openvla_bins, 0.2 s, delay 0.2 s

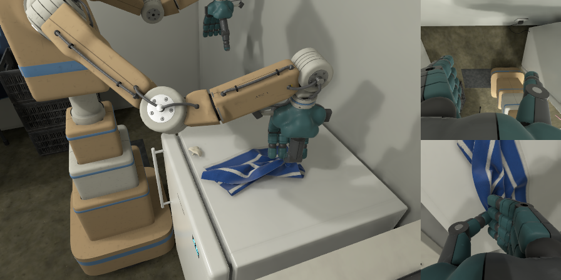R 218 36 821, 1 71 71, 2 -71 71, 0, tips 0 -11 179, 43 3 183, 14 3 183, -14 3 183, -43 3 183. L 45 -498 1435, 0 75 66, 33 62 -71, 156, tips 0 97 180, 43 -93 183, 14 -93 183, -14 -93 183, -43 -93 183. Camera 667, 0 -76 -65

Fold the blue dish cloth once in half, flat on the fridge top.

130 120 152 130 145 143 0 128 128 128 128 128 128 128 128 128 128 128 128 128 128 128 128 128 128 128 128 128 255 128 128 128 128 128 128 128 128 128 128 128 128 128 128 128
